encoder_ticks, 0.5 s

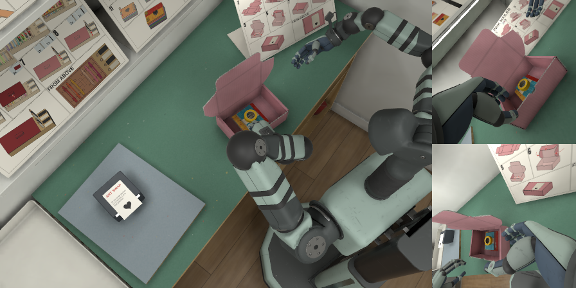R joints 100 62 86 87 50 -43 6, 523 -201 1001, -25 96 -15, 67 6 -74, 60, tips 13 3 104, 18 76 105, 4 76 105, -11 76 102. L joints 135 9 60 141 69 32 32, 419 54 929, 24 -4 -97, -96 14 -24, 29, tips 12 -19 104, 18 -61 105, 4 -60 105, -11 -61 102. Torso joints 662. Base. Camera 38 464 2119, 34 -21 -92, -60 -80 -4
3189,2759,3026,3043,2617,1559,2119,60,13,3,104,18,76,105,4,76,105,-11,76,102,3581,2146,2729,3658,2829,2414,2416,29,12,-19,104,18,-61,105,4,-60,105,-11,-61,102,662,0,0,2048

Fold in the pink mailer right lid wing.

3198,2658,3042,2917,2754,1489,2264,61,13,3,104,17,76,105,4,76,105,-11,76,102,3582,2059,2701,3601,2823,2386,2490,29,13,-18,104,18,-61,105,4,-60,106,-11,-62,102,661,0,0,2048
